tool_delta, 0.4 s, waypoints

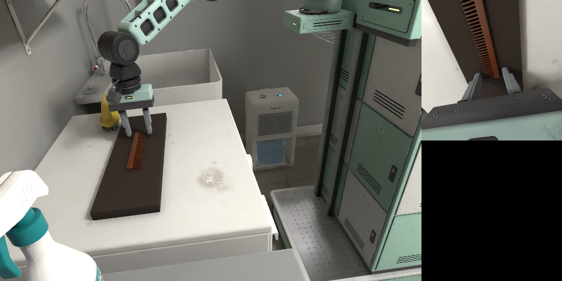R -230 375 691, 0 100 0, -100 0 -9, 46. Camera 417, -4 52 85, 100 8 0

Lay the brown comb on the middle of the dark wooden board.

R500500432500500500564
